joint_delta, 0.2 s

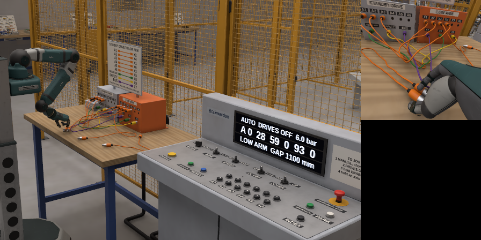R joints -9 87 138 -93 48, 331 77 887, 25 49 -84, 88 -47 -1, 16, tips 15 25 124, 15 69 126, 6 43 74. Torso joints 867. Base. Camera -905 -2778 1824, 58 76 -28, 80 -60 2

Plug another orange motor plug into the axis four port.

R494510485505507501t500500500i500500500m500500500
